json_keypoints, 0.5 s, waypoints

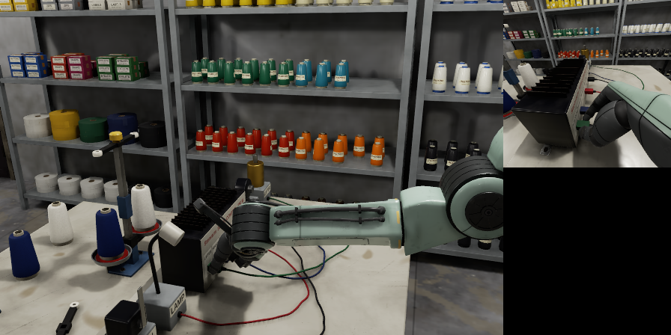R 774 4 62, 60 -2 -80, -5 -100 -2, 3, tips 18 41 148, 21 73 152, 8 54 76, -14 52 67. Camera 316 767 599, 41 -84 -34, -90 -43 -3
{"arm": {"points": [701.7, 6.2, 158.2, 774.4, 15.9, 62.6, 773.2, -7.3, 62.1], "thumb": [17.9, 41.4, 148.3], "index": [21.1, 73.5, 151.5], "middle": [8.1, 54.0, 76.1], "ring": [-13.7, 51.5, 67.4]}}

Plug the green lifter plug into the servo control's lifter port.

{"arm": {"points": [702.3, 7.7, 158.0, 775.1, 18.6, 62.4, 773.9, -6.6, 61.9], "thumb": [17.9, 39.9, 148.4], "index": [21.2, 74.5, 151.4], "middle": [8.1, 54.4, 76.1], "ring": [-13.7, 51.3, 67.1]}}
